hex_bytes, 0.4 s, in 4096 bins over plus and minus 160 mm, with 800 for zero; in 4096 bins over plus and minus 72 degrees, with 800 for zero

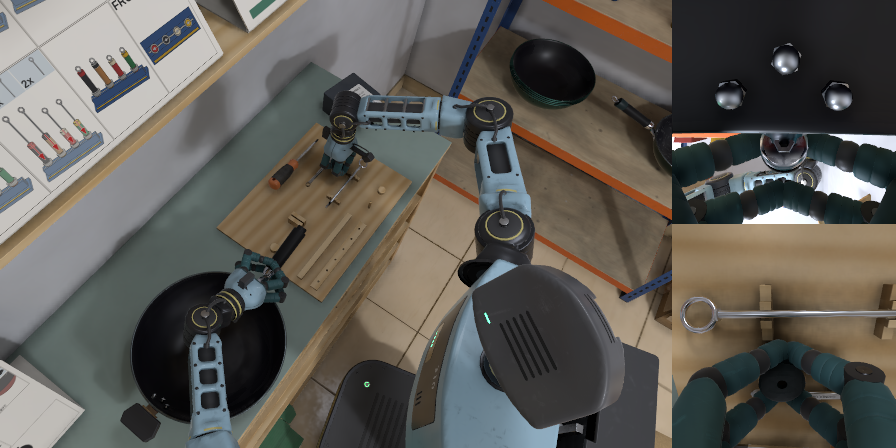R 96 1056 720, 0 100 0, -57 0 -82, 0, tips 21 -3 128, 19 7 129, -19 7 129, -19 -9 130. L -47 976 405, 55 37 75, -81 0 59, 19, tips 19 18 107, 19 -18 108, -19 -4 107, -19 4 106. Base. Camera 1090, 8 88 46, 100 -9 0

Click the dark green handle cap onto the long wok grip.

8007FE77B800800800FFF800800800800800800800800800800800800800800800800800800F5C800800800800800800800800800800800800800800800
